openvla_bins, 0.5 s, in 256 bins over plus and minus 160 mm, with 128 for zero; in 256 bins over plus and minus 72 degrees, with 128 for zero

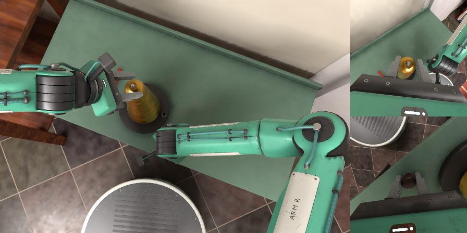R -14 101 1059, 0 15 99, -65 -75 11, 32. L -99 -73 771, 60 -12 79, 36 92 -13, 38. Base. Camera 1081, 1 -14 -99

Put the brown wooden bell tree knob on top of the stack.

123 112 66 128 125 111 0 77 149 141 128 127 122 88 128 128 128
